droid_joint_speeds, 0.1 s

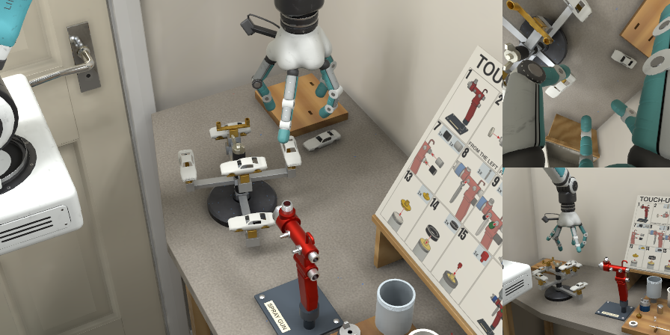R joints -4 26 105 0 49 25, 578 32 173, -1 -1 -100, 93 -36 -1, 80, tips 0 -48 147, 113 -37 129, 28 39 147, -28 39 146, -112 -36 130. Torso joints 759. Base. Camera 68 -989 1030, 28 70 -66, 91 -41 -4

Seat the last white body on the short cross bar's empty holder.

[-0.11, 0.44, -0.53, -0.02, 0.10, 1.93, 0.49, 0.000, 0.000, 0.000, 0.000, 0.000, 0.000, 0.000, 0.000, 0.000, 0.000, 0.000, 0.000, 0.000, 0.000, 0.000, 0.000, 0.000, 0.000, 0.00]
